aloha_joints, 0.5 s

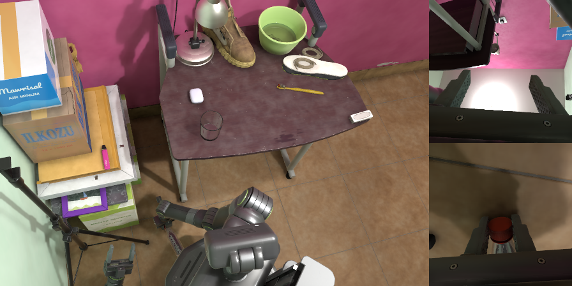R joints 15 -4 44 3 -63 34, 407 -162 23, -9 9 -99, -52 -85 -3, 29. L joints 17 0 36 135 -103 -165, 461 73 347, 20 -71 67, 69 59 42, 80. Torso joints 232. Camera 122 235 1980, 14 -43 -89, -86 -50 10
[0.288, 0.008, 0.635, 2.363, -1.792, -2.876, 0.73, 0.261, -0.063, 0.767, 0.052, -1.098, 0.598, 0.27, 0.232]

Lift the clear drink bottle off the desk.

[0.288, 0.008, 0.635, 2.363, -1.792, -2.875, 0.73, 0.208, -0.053, 0.981, 0.065, -1.200, 0.542, 0.00, 0.232]
